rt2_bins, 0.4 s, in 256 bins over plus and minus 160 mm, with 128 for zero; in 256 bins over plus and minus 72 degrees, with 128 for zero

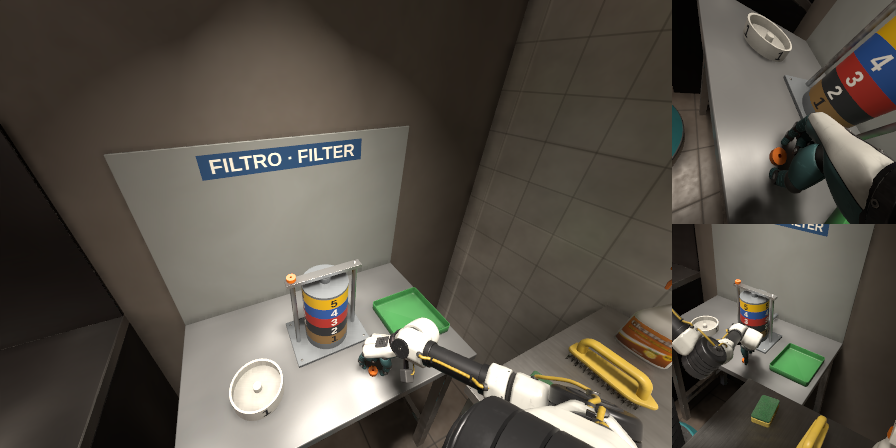R 320 -416 22, 0 0 -100, 86 50 0, 24, tips 15 20 124, 16 74 126, 6 44 72, -10 41 63, -22 40 57. Base. Camera 60 -63 790, 66 -54 -52, -63 -78 0

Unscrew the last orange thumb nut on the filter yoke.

0 139 143 173 128 128 112 189 128 128 128 128 128 128 128 128 128 128 128 129 129 128 129 128 128 128
